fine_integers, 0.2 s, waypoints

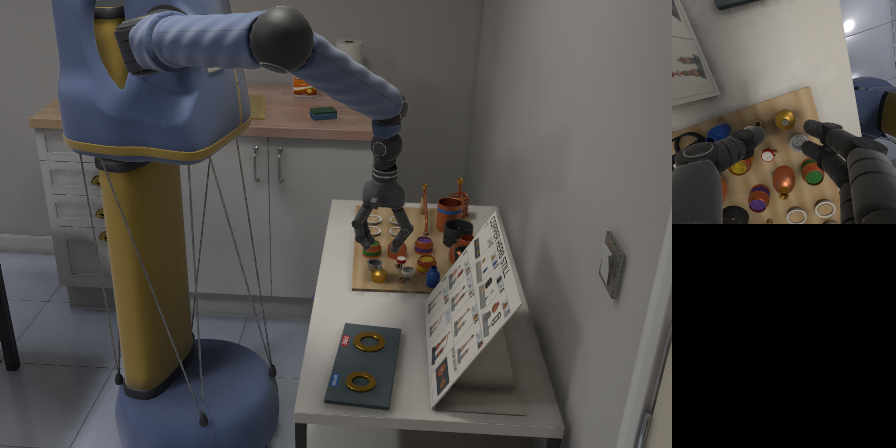R 669 -179 120, 0 0 -100, -99 11 0, 48, tips 0 -36 176, 15 35 178, -15 35 178. Base. Camera 1087 -1845 994, -28 86 -43, 95 32 2
66929,-17866,12010,20923,-23430,-96,4801,0,-3597,17634,1517,3453,17824,-1517,3454,17824,0,0,0

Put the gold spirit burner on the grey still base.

66865,-17887,9755,21127,-23246,-123,4813,0,-3627,17640,1517,3418,17771,-1517,3418,17771,-3,14,2
